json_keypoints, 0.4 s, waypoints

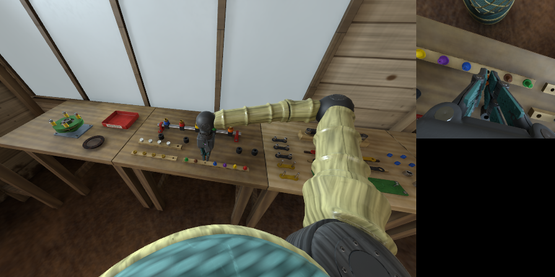R 601 -215 64, 1 1 -100, 54 84 1, 7. Head -22 43. Camera 127 -32 669, 67 -28 -69, -38 -93 0
{"arm": {"points": [600.3, -215.6, 184.0, 593.8, -226.2, 63.9, 608.5, -203.7, 64.1]}, "head": [-0.389, 0.755]}

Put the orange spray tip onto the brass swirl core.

{"arm": {"points": [637.2, -275.0, 250.8, 630.6, -285.6, 130.7, 645.2, -263.1, 130.9]}}
